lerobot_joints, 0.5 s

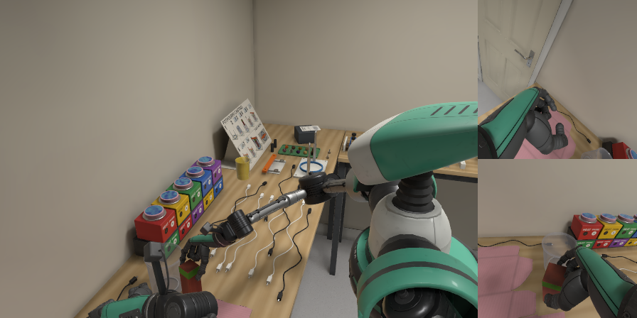R joints 55 40 -67 108 22 -74 108, 555 -85 135, 29 40 -87, 83 -55 2, 42, tips 14 8 124, 15 87 125, 6 43 70, -10 41 61, -22 40 56. L joints 54 78 -41 121 58 -49 116, 546 241 357, 50 -73 -46, -76 -63 17, 15, tips 18 -26 107, 17 -68 107, 6 -43 74, -10 -40 67, -21 -39 60. Torso joints 346. Base. Camera 177 689 895, 24 -87 -43, -97 -25 -4
{"right_j1.pos": 55.4, "right_j2.pos": 40.1, "right_j3.pos": -66.7, "right_j4.pos": 107.6, "right_j5.pos": 21.6, "right_j6.pos": -73.8, "right_j7.pos": 107.8, "right_grip.pos": 44, "right_thumb_x.pos": 14.4, "right_thumb_y.pos": 8.2, "right_thumb_z.pos": 124.3, "right_index_x.pos": 14.8, "right_index_y.pos": 86.7, "right_index_z.pos": 125.5, "right_middle_x.pos": 6.1, "right_middle_y.pos": 43.4, "right_middle_z.pos": 70.3, "right_ring_x.pos": -9.9, "right_ring_y.pos": 40.6, "right_ring_z.pos": 61.4, "right_little_x.pos": -21.5, "right_little_y.pos": 39.6, "right_little_z.pos": 55.6, "left_j1.pos": 54.2, "left_j2.pos": 77.6, "left_j3.pos": -41.4, "left_j4.pos": 120.7, "left_j5.pos": 58.1, "left_j6.pos": -49.0, "left_j7.pos": 115.6, "left_grip.pos": 16, "left_thumb_x.pos": 17.6, "left_thumb_y.pos": -25.8, "left_thumb_z.pos": 106.7, "left_index_x.pos": 17.3, "left_index_y.pos": -68.0, "left_index_z.pos": 107.4, "left_middle_x.pos": 6.1, "left_middle_y.pos": -43.4, "left_middle_z.pos": 74.5, "left_ring_x.pos": -9.8, "left_ring_y.pos": -40.0, "left_ring_z.pos": 66.5, "left_little_x.pos": -21.3, "left_little_y.pos": -39.0, "left_little_z.pos": 59.8, "t1.pos": 346.1, "forward.pos": 0.0, "left.pos": 0.0, "turn_left.pos": 0.0}

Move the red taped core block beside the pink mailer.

{"right_j1.pos": 56.5, "right_j2.pos": 40.4, "right_j3.pos": -65.6, "right_j4.pos": 108.8, "right_j5.pos": 23.2, "right_j6.pos": -75.5, "right_j7.pos": 106.9, "right_grip.pos": 44, "right_thumb_x.pos": 14.5, "right_thumb_y.pos": 7.3, "right_thumb_z.pos": 124.3, "right_index_x.pos": 14.9, "right_index_y.pos": 86.7, "right_index_z.pos": 125.4, "right_middle_x.pos": 5.7, "right_middle_y.pos": 43.8, "right_middle_z.pos": 73.6, "right_ring_x.pos": -9.9, "right_ring_y.pos": 40.7, "right_ring_z.pos": 65.5, "right_little_x.pos": -21.4, "right_little_y.pos": 39.4, "right_little_z.pos": 58.8, "left_j1.pos": 54.2, "left_j2.pos": 77.6, "left_j3.pos": -41.4, "left_j4.pos": 120.7, "left_j5.pos": 58.1, "left_j6.pos": -49.0, "left_j7.pos": 115.6, "left_grip.pos": 16, "left_thumb_x.pos": 17.6, "left_thumb_y.pos": -25.7, "left_thumb_z.pos": 106.7, "left_index_x.pos": 17.2, "left_index_y.pos": -68.2, "left_index_z.pos": 107.2, "left_middle_x.pos": 6.1, "left_middle_y.pos": -42.8, "left_middle_z.pos": 74.1, "left_ring_x.pos": -9.8, "left_ring_y.pos": -40.0, "left_ring_z.pos": 66.8, "left_little_x.pos": -21.2, "left_little_y.pos": -39.7, "left_little_z.pos": 59.4, "t1.pos": 346.1, "forward.pos": 0.0, "left.pos": 0.0, "turn_left.pos": 0.0}
